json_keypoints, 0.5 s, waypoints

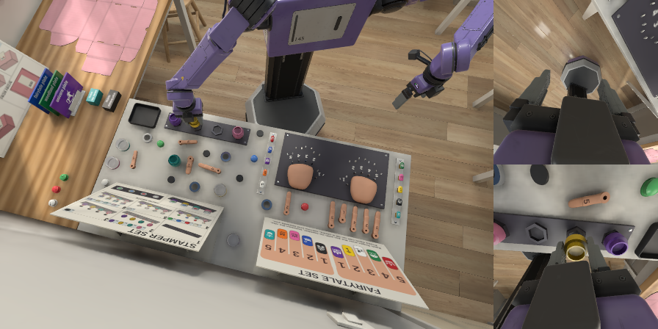R 311 -480 58, 0 0 -100, -9 -100 0, 42. L 400 270 165, 0 0 -100, 27 -96 0, 94. Base. Camera 793 -324 984, -29 2 -96, 14 99 -3
{"right": {"points": [311.4, -480.0, 178.5, 314.1, -449.2, 58.4, 308.4, -511.2, 58.5]}, "left": {"points": [400.5, 269.9, 285.1, 415.5, 214.7, 165.2, 384.7, 324.5, 165.1]}, "base": [0.0, 0.0, 0.000]}

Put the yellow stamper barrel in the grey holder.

{"right": {"points": [311.3, -480.5, 173.1, 313.5, -454.8, 53.1, 308.7, -506.9, 53.2]}, "left": {"points": [400.5, 269.8, 285.1, 415.5, 214.7, 165.1, 384.7, 324.5, 165.0]}}
